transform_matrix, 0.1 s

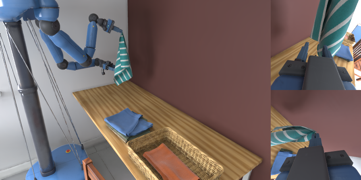R 606 -86 655, 88 -22 -42, 36 -27 89, 2. L 611 42 307, 53 -83 -18, -84 -54 0, 49. Base. Camera -50 -1488 805, 45 80 -39, 87 -49 0
right matrix: 0.314 0.363 0.877 0.606 0.937 -0.269 -0.224 -0.086 0.154 0.892 -0.425 0.655; gripper: 0.002
left matrix: 0.097 -0.842 0.530 0.611 -0.146 -0.539 -0.829 0.042 0.984 0.003 -0.176 0.307; gripper: 0.049
base: 0.000 0.000 0.000

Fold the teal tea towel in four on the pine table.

right matrix: 0.313 0.362 0.878 0.605 0.937 -0.268 -0.224 -0.086 0.155 0.893 -0.423 0.655; gripper: 0.000
left matrix: 0.098 -0.842 0.531 0.610 -0.147 -0.540 -0.829 0.042 0.984 0.003 -0.177 0.307
